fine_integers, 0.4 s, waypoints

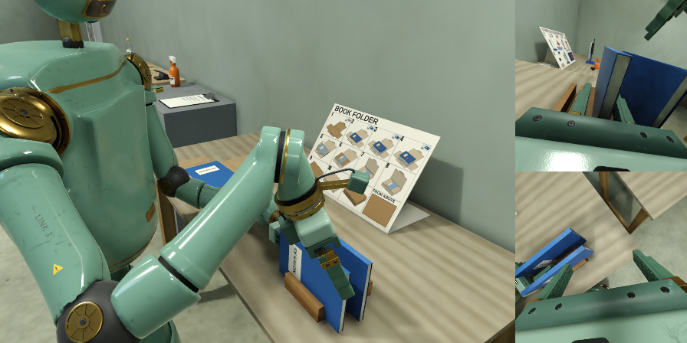R 535 -265 218, 42 6 -90, 14 -99 0, 110. L 543 -62 84, 53 -85 0, -85 -53 0, 36. Base. Camera 433 -713 592, -3 90 -43, 100 3 -1
53524,-26524,21795,-30315,-2095,-6825,11000,54263,-6232,8417,16088,-8888,16116,3597,0,0,0

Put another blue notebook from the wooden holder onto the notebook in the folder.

53499,-26492,21827,-30315,-2097,-6829,11000,54282,-6243,8382,16105,-8894,16111,523,-1,-4,-1
